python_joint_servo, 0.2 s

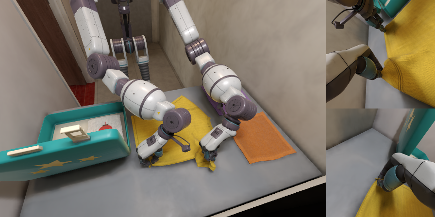R joints 67 0 -45 51 -1 -109 121, 837 -72 37, 7 -1 -100, -4 -100 0, 0, tips 23 49 151, 25 70 153, 9 56 78. L joints 62 16 -21 55 58 -70 -83, 905 180 54, 32 5 -95, -17 98 -1, 0, tips 13 -52 153, 25 -65 155, 8 -56 78. Torso joints 525. Base. Camera 1086 -107 690, -61 21 -76, 31 95 2
right.servo_j([1.166, -0.009, -0.781, 0.887, -0.018, -1.904, 2.108])
right.gripper.move(0.000)
right.move_thumb(0.023, 0.049, 0.151)
right.move_index(0.025, 0.070, 0.153)
right.move_middle(0.009, 0.056, 0.078)
left.servo_j([1.080, 0.273, -0.368, 0.955, 1.018, -1.216, -1.451])
left.gripper.move(0.000)
left.move_thumb(0.013, -0.052, 0.153)
left.move_index(0.025, -0.065, 0.155)
left.move_middle(0.008, -0.056, 0.078)
torso.move(0.525)
base.move(0.000, 0.000, 0.000)

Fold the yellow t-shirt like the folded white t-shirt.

right.servo_j([1.151, 0.011, -0.792, 0.949, -0.019, -1.930, 2.121])
right.move_thumb(0.024, 0.066, 0.145)
right.move_index(0.027, 0.053, 0.147)
right.move_middle(0.009, 0.056, 0.079)
left.servo_j([1.049, 0.295, -0.361, 1.043, 1.017, -1.230, -1.417])
left.move_thumb(0.022, -0.066, 0.149)
left.move_index(0.027, -0.051, 0.150)
